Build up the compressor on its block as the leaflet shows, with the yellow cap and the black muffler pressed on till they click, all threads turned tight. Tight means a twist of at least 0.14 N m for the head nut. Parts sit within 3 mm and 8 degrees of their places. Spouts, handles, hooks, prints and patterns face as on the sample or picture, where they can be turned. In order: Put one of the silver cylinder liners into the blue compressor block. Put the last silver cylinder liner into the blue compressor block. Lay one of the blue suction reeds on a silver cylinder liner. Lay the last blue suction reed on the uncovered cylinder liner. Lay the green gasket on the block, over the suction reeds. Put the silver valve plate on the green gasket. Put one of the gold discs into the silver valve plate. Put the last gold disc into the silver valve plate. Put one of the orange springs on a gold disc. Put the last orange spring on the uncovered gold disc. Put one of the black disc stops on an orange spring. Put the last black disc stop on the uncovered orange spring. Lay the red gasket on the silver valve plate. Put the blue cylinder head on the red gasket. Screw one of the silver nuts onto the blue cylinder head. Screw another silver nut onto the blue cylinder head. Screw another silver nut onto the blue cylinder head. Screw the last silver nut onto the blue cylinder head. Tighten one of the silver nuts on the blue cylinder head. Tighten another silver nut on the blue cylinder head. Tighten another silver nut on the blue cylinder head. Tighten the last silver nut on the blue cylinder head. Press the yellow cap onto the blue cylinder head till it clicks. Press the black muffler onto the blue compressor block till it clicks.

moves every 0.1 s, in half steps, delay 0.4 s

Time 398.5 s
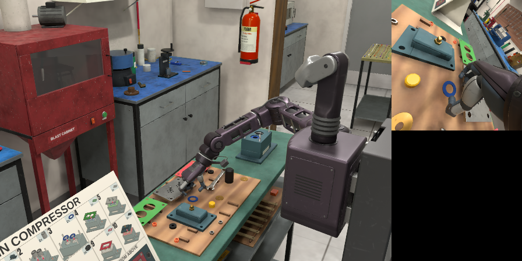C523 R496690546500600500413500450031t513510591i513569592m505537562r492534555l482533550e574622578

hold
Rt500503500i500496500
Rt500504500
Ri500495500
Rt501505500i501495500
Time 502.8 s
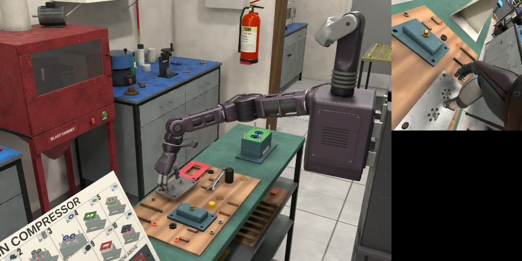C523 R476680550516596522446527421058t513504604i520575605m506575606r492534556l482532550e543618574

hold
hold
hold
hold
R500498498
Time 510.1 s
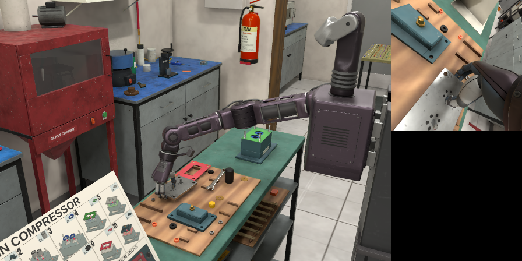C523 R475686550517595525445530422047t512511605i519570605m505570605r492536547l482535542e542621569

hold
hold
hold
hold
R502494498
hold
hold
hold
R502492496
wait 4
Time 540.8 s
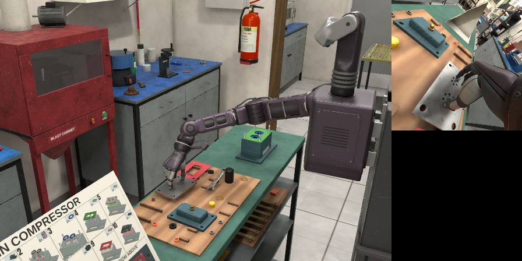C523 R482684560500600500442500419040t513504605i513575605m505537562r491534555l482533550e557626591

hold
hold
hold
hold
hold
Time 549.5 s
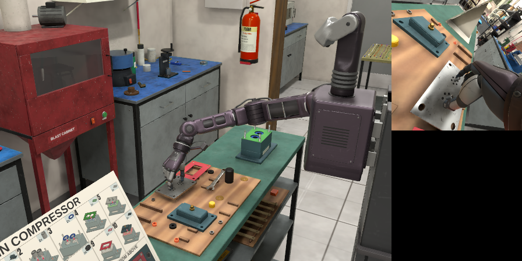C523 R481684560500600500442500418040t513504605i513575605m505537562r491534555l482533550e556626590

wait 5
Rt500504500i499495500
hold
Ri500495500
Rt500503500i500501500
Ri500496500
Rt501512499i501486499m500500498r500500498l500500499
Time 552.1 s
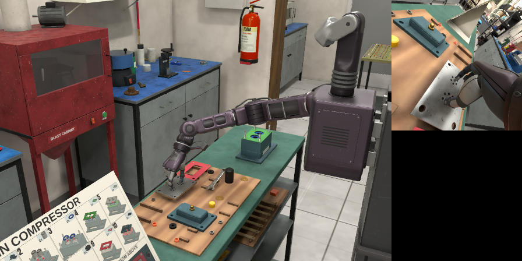C523 R481684560500600500442500418032t513509605i513570605m506537553r492535548l482534544e556626590

Rt500508500i500492500r500501500
Rt500499500i500501500r500500501
Rt500497500i500503500
Rt501496500i501505500r500499500
Rt500495500i500505500m500499504r500499502l500500502
Rt500497500i500503500m500499506r500498503l500499503
Rt500499500i499500500m500499506r500499506l500499502
Rt500501500i500499500m500500505l501499504
Rm500500504
Rr500500502
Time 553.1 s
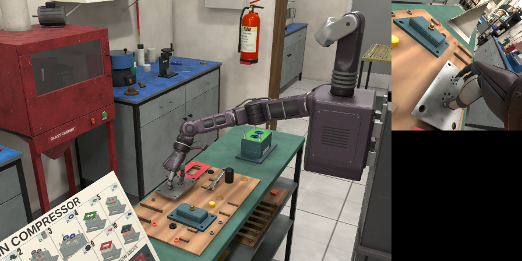C523 R481684560500600500442500418040t513504605i513575605m506538554r492535548l482534544e556626590

hold
Rl500500501
Rl500500501
hold
hold
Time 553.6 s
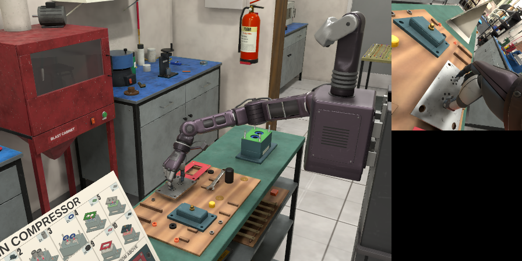C523 R481684560500600500442500418040t513503605i513575605m506537562r492534555l482533550e556626590

hold
hold
hold
R502498496500496500500
R504498496500492500500
hold
R502500498
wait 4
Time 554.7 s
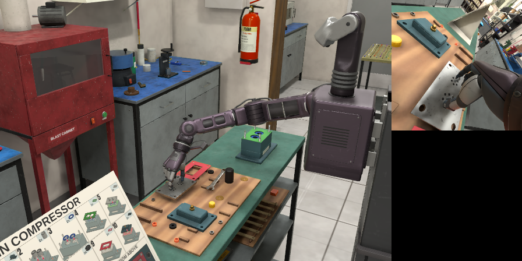C523 R481684560500600500445500416040t513503605i513575605m506537562r492534555l482533550e556627589

hold
hold
hold
R500498498502498500500
R500500498
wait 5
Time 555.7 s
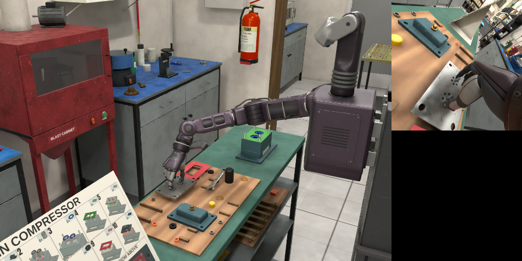C523 R481685560500600501446501416040t513503605i513575605m506537562r492534555l482533550e555627589

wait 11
R500498498500498500500
hold
hold
hold
R502498498
hold
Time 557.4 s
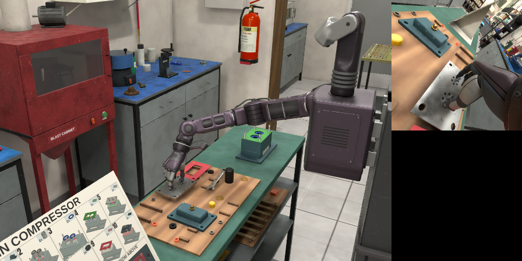C523 R481685560500600501447501415040t513503605i513575605m506537562r492534555l482533550e555627589

R502498498
hold
hold
hold
R500500498500502500500
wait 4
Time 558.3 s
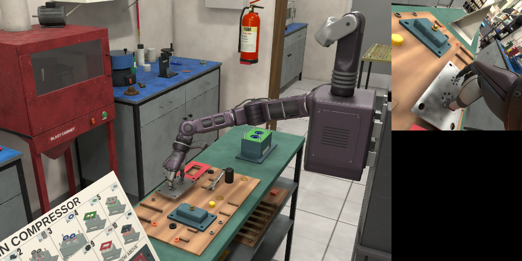C523 R481684560500600501447501415040t513503605i513575605m506537562r492534555l482533550e555626589

hold
R502498498
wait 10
R502500496
hold
hold
hold
hold
hold
hold
hold
hold
R500498498
hold
hold
hold
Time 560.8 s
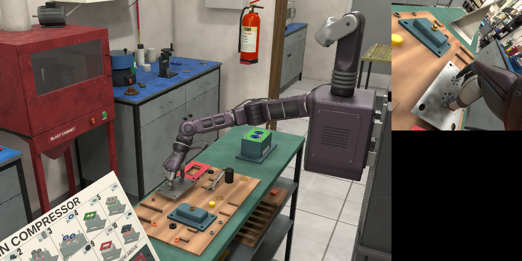C523 R481685560500600501446501416040t513503605i513575605m506537562r492534555l482533550e555627589

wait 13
Rt500504500i500495500
hold
hold
Rt500503500i500501500
Rt500502500i500497500
Rt500507500i500491500m500500498r500500499l500500499
Rt500510500i500488500m500500497r500500497l500500498
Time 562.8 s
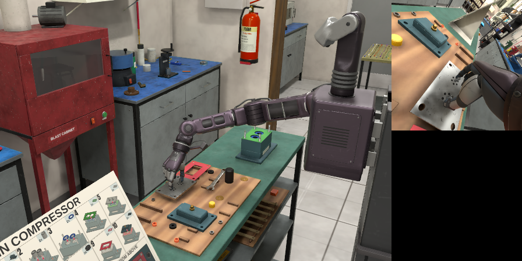C523 R481684560500600501446501416035t513507605i513572605m506537562r492534555l482533550e555627589

Rl501500498
Rt500511499i501489499m500500497l501500498
Rm500500497r500500498l501500498
Rr500500498l500500498
Rm500500497r500500498l500500498
hold
Rm500500498r500500498l500501498
Rm500500498
hold
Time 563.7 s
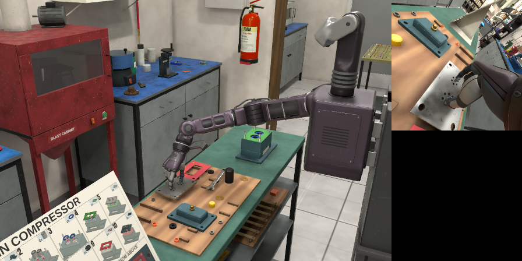C523 R481685560500600501446501416033t513508604i513570605m506537556r492534550l483533546e555627589

Rm500501498r499501499l500501499
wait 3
Rt500511499i501488499r500501499l500501499
Rt501519498i502481497m500500501l500501500
Rt501523497i502477496r500501499
Rt501524496i502476495
Rt501525496r500501500
Rm500500499
Ri502476496l500500499
hold
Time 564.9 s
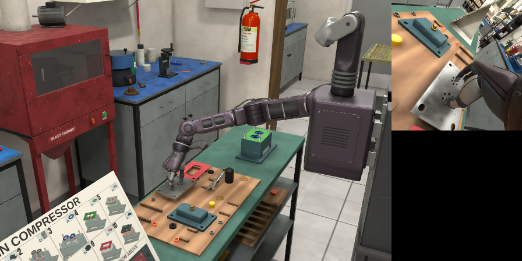C523 R481685560500600501446501416033t513508605i513569605m506538553r491535547l482535543e555627589

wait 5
Rt501516498i501484498
Rt500504500i500496500
Rt500498500i500502500
Rt500497500i500503500
Rt500494500i500506500m500500501r500500501l500500501
Rt500492500i500509500m500499505r500498503l500499503
Rt500495500i500506500r500499502l501497503
Ri500502500m500500505r500499505l500499503
R502494498m500500505l501498503
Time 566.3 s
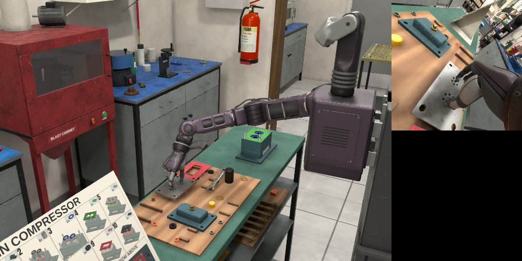C523 R481684560500600501446501416037t512505605i512572605m506538552r492536547l481535542e555627589

R502478498m500500505
R502464498r500500502l501499502e499474514
R500460498r500500502e499474512
R500468498l500500501
Rl500500501
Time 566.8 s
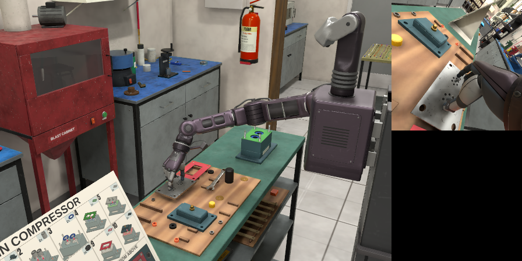C523 R481684560501600501446501416046t512499605i512579605m506537560r492535553l482533547e556626590

R502494498r500499501
hold
Rl500501501
hold
Ri501501500m500500502
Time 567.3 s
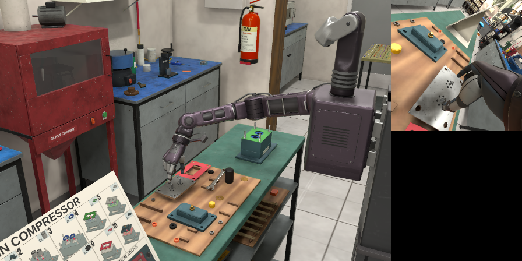C523 R481677560500600501446501416046t512499605i512579605m506537562r492534555l482532549e556622591

Rt500497500i502504500m499501513r500499505l500500502
Rt501494500i504507500m498515532r499504527l502497514
Rt501491499i504508499m498541539r498530545l499512535
Ri503506499m499549529r497555539l494541538
Rt500496499m500535511r499552519l493553522
Rm500519501r500527502l495539504
Rm500508499r500511498l500519495
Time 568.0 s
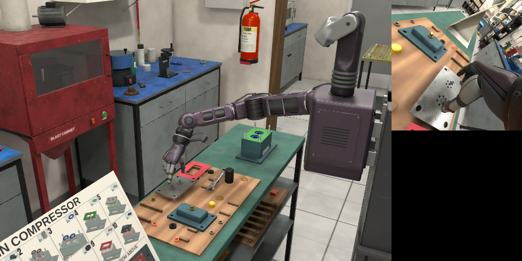C523 R481677560500600501446501416062t513493604i516586605m504550594r491537583l483530566e556622592

Rt500502501i500497501m500498500r500500499l500504498
R497500490504500498500t500511501i500486501m500489500r500489500l501496502
R491500481510500493500t500511501m500488500r500488500l500495502
R486500473513500491500t500510501i500492500m500495500r500495500l500498501
R484502469515500491500t500507501m500499500r500497500l500498501
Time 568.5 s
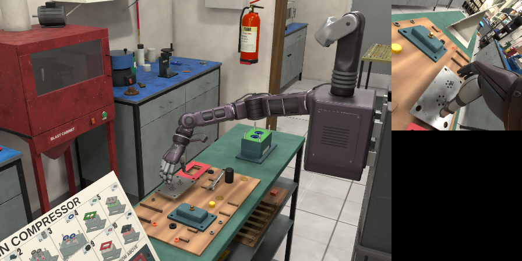C523 R481677560500600501446501416080t513490603i517589604m503588605r489588602l477583588e556622592

R484502471517500491500t500503500i500499500m500497500
R484502471517500491500t500506500i500496500m500497500
R484502471517500491500t500514499i500491500m500495499
R484504471517498491500t500498500i501500500m500499500
R488510477512500493500t500496499
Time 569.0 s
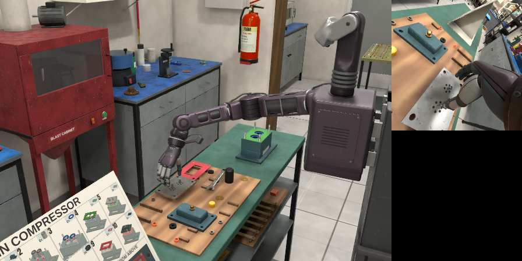C523 R478678555508599511447514417060t513504605i517576606m503577606r489576602l477577591e549619584

R495518486506500496500
R500516496i500502500
R502508498
hold
hold
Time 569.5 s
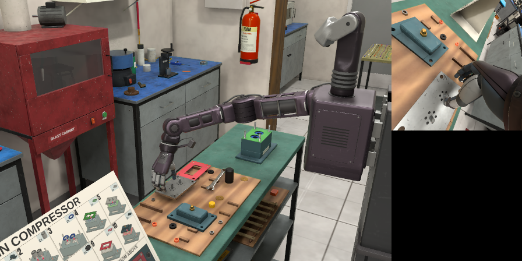C523 R475679550514597522448526419055t513506605i518574606m503574605r489575602l477577591e543618574

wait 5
R500500498
R500508500502500502500
R500518500
R500520500
R500518498
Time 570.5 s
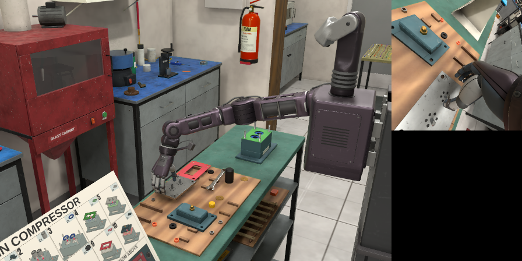C523 R475681550514596522448527419057t513504604i518575606m503574605r489575602l477577591e542619572

R502516498
R502514498
hold
hold
hold
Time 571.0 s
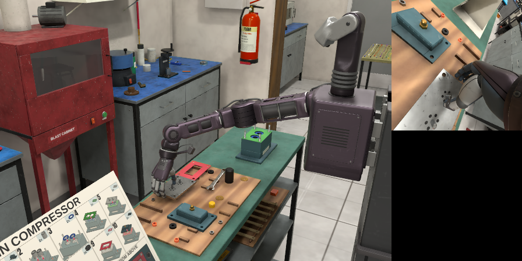C523 R475686550514596523448527419057t513504604i518575606m503574605r489575602l477577591e542621570

hold
hold
hold
hold
hold
hold
R502500498
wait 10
R502498498
hold
hold
hold
hold
hold
hold
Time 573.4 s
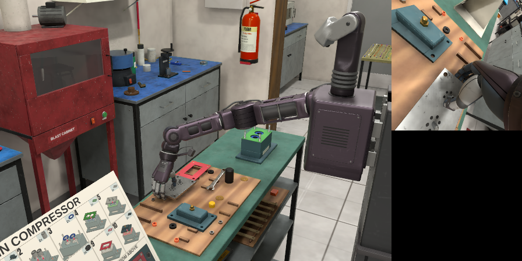C523 R475687550514596523448527419057t513504604i518575606m503575605r489575602l477577591e542622569

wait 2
Rt500506501i500491500m500495500r500495500l500495501
hold
Rt500506500i500496500m500495500l500495500
Rt500499500i500502500m500495500r500495500l500496500
Rt500504500i500497500m500499500r500494500l500495500
Rt500512499i499493499m500498499
Rt501519498i499490499m500496499r500498499
Rr500498499
Rt500519497i500490499m500494499l500498500
Ri500489499
Rm500493499
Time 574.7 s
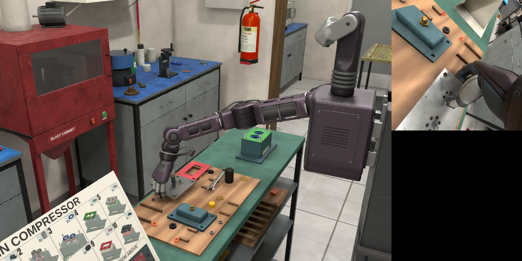C523 R475687550514596523448527419048t513509605i518569605m503570605r489568603l477567592e542622569

hold
hold
hold
hold
hold
hold
hold
Rt500524495i500486498m500492498r501496500
Rt500526495i500485498m500491499
hold
Rt500526494i500485498r500496500
Rt500527494
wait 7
Rt500531492i500482497m501490498r500495499
Rt500533491i500481497m501489498
hold
hold
hold
hold
hold
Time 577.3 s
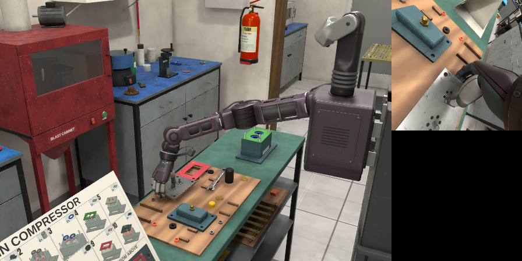C523 R475687550513597522448526419045t513511605i518569605m504569605r489569602l477565592e542622570

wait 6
R502496496
hold
hold
R502496498
hold
hold
hold
hold
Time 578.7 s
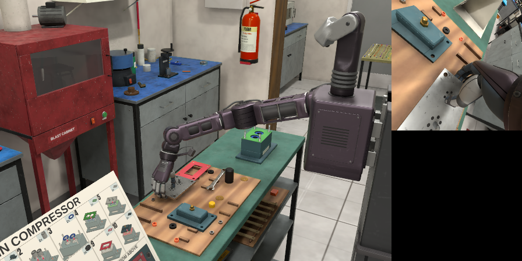C523 R475686550513597522448526419046t513511605i518569605m504570606r489569602l477565592e542622570

hold
hold
hold
hold
R502494498
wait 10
R502492496
hold
hold
R502492498
hold
R502492498t501533491m500488497r501494500
R502492498
hold
R502490496
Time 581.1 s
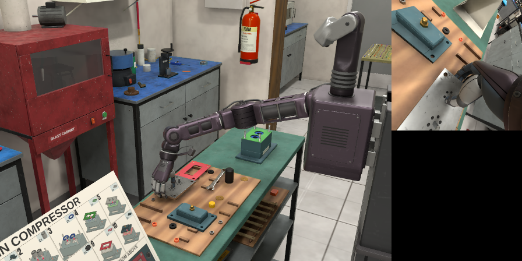C523 R475686550513597522448526419046t513511605i518569605m504570606r489569602l477565592e542622571

hold
hold
hold
hold
hold
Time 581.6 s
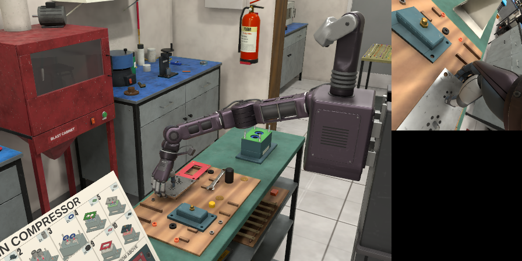C523 R475685550513597522448526419046t513511605i518569605m504570606r490569602l477565592e542621571

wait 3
R502488498
R502480498
R502476498
R504472496504500498500
R504476496
R502480496t502533491i499480497
R502486498
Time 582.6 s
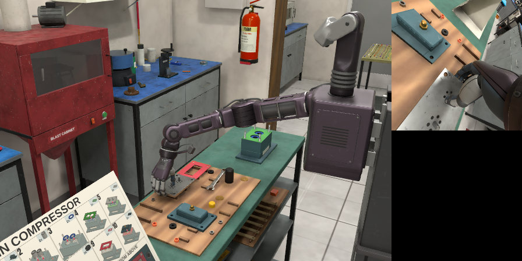C523 R475683550513597522448526419046t513511605i518569605m504570605r490569602l477565592e543620572

hold
hold
hold
hold
hold
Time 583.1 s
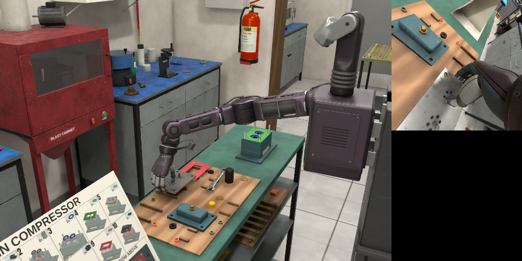C523 R475680550514596523448527419046t513511605i518569606m504570605r490569602l477565592e542619573

hold
R504496496
hold
hold
R502492498
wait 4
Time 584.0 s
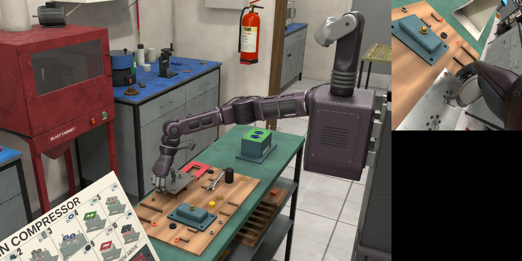C523 R475681550514596523448527419046t514511605i518569606m504570605r490569602l477565592e543619573

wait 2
R504494498
R506492502e502492506
R510490505e505490514
R515488509e509490521
R519486513e514492527
R523484516e516488533
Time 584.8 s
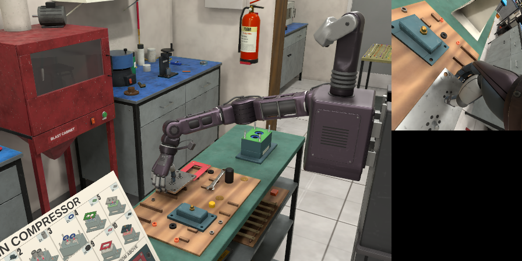C523 R475680550514596523448527419046t513511605i518569606m504570605r490569602l477565592e543618574

R525482520e521488537
R528482522e521488537
R530482522e523490537
R530482522504498498500e524488534
R530482522e524488532
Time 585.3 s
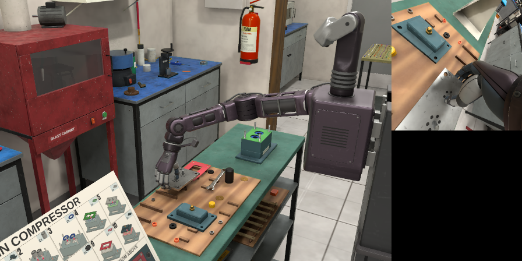C523 R479679554513596523448527419046t514511605i518569606m504569605r490569602l477565592e547617582

R528482522e524488530
R528482522502500500500e526488532
R528482522e524488530
R527482520e522490527
R523482518e522490523
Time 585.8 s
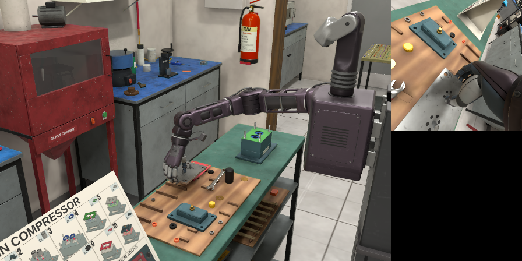C523 R486675560513596524449527419045t514511605i518569606m504569605r490569602l477565592e553615591

R519484515t500533491i499480496e515490517
R517486511e511490513
R513490507e509494509
R508492501e506494506
Re500496500
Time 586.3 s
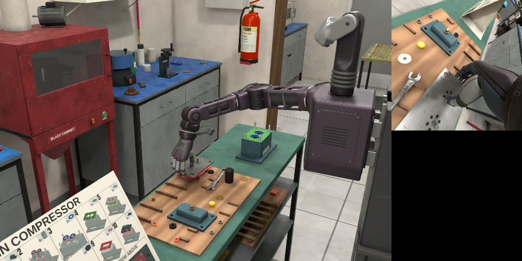C523 R492673566513596524449527418045t514511605i518569606m504569605r490569602l477565592e559613598

hold
hold
hold
R502494498
hold
